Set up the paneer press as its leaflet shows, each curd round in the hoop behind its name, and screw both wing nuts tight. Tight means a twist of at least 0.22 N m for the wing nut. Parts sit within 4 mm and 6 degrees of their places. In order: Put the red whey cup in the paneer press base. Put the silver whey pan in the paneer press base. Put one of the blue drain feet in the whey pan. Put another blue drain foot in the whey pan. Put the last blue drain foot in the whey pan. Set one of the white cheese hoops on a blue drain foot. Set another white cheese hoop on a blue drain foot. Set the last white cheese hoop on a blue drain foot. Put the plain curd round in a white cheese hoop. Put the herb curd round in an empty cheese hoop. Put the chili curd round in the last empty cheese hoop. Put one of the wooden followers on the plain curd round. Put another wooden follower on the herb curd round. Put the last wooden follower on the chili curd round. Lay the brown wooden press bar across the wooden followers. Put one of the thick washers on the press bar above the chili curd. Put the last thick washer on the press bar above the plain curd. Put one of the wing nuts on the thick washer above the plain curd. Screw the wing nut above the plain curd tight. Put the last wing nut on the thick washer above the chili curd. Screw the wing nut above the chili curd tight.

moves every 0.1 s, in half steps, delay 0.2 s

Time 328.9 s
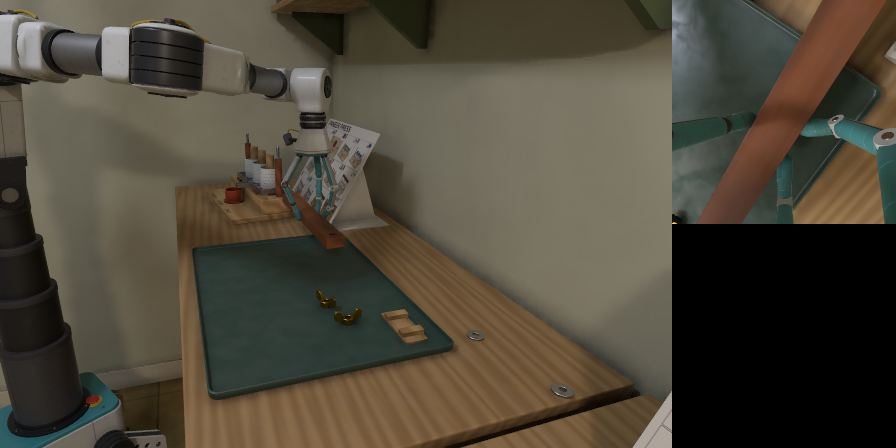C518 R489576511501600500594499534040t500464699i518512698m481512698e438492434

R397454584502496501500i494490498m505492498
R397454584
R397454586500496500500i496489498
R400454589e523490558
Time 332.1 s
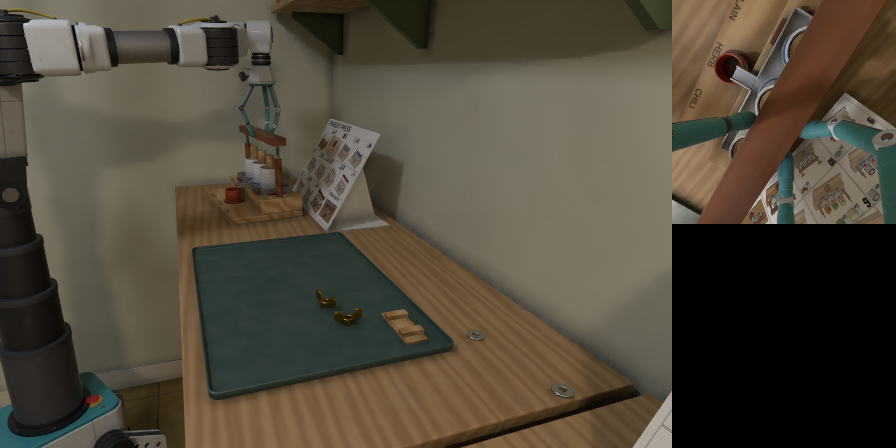C518 R446544619499600500590501544038t500464699i515512698m483512697e433482528

R500506500i499489498m499491499
R500504500
R499502502e496496502
R494502501
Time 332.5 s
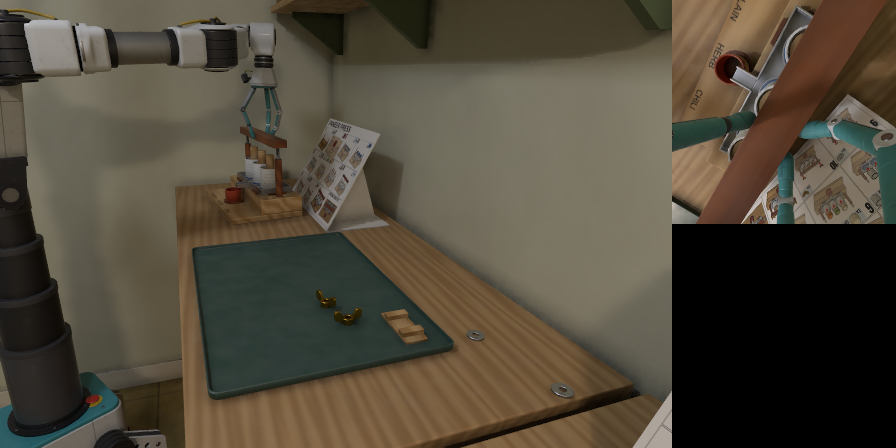C518 R447546619497600499590503544038t500464699i515512698m483512697e432483529

R493500500
R490502497
R493502495
R496502495
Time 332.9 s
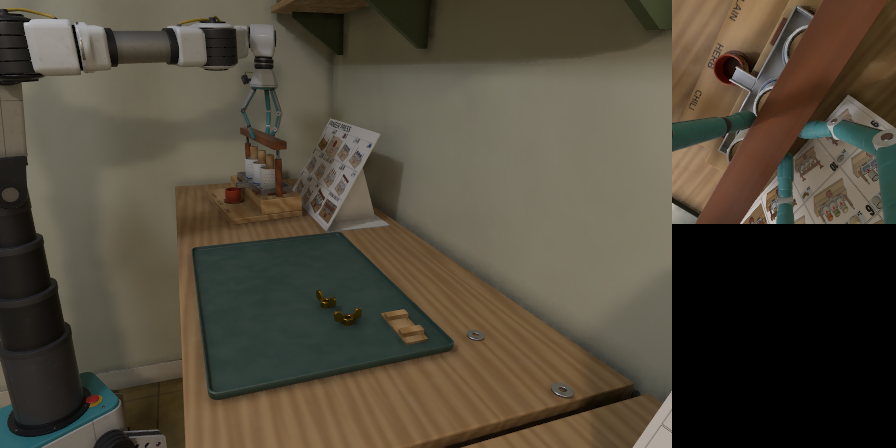C518 R447547619497600499590503544038t500464699i515512698m483512697e432483529

R500502497
R497502500
R497502500
hold
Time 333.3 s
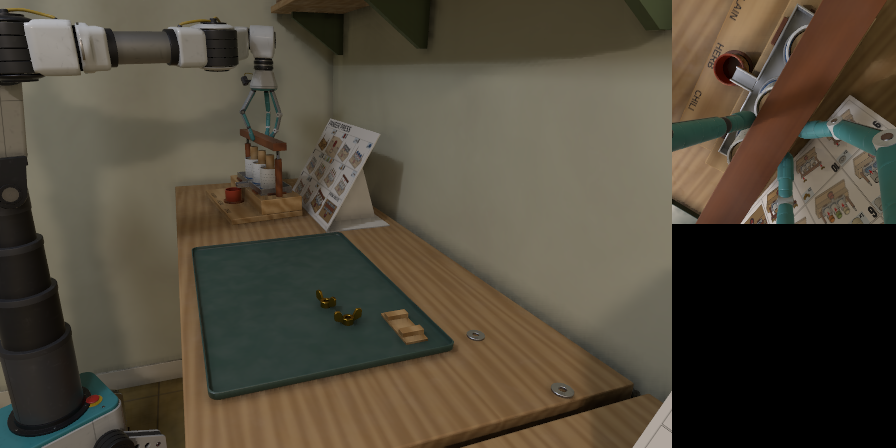C518 R447548619497600499590503544038t500464699i515512698m483512697e433483529

hold
hold
R496500499
R496506499
R496516499
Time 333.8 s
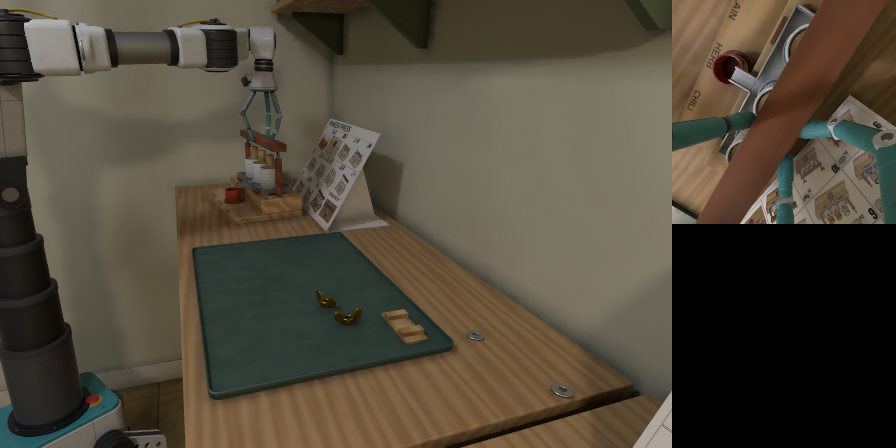C518 R447548619497600499590503544038t500464699i515512698m483512697e432484529

R497522500
R497522500
R497518500
R496512499
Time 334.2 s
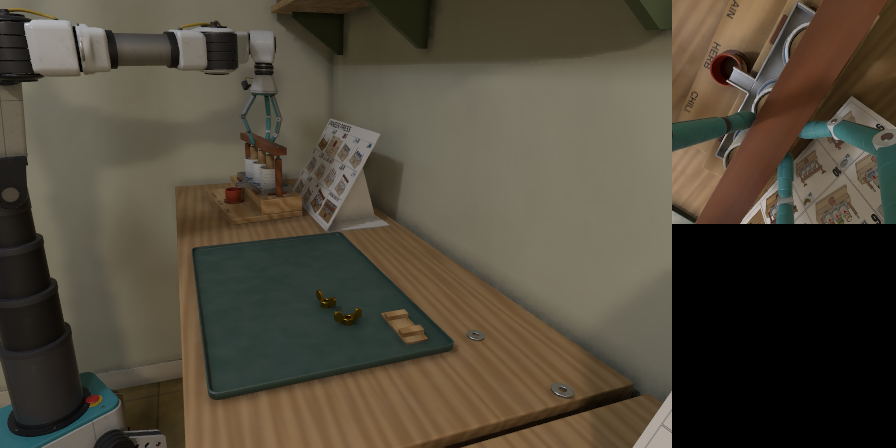C518 R447551619497600498590503544038t500464699i515512698m483512697e433485529

R497508498
R497502498
hold
hold
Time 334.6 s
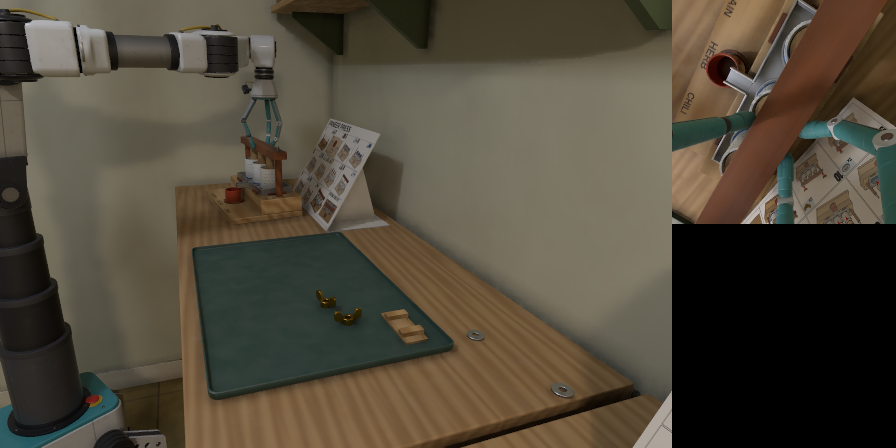C518 R447554619497600499590503544038t500464699i515512698m483512697e433487529

hold
R496500499i498493499m500494500
Rt500505500i508499503m491499503
Rt500480505i527509507m475508506
Rt500458504i548523507m451525505
Rt500448499i554531499m451530500
Rm466523496
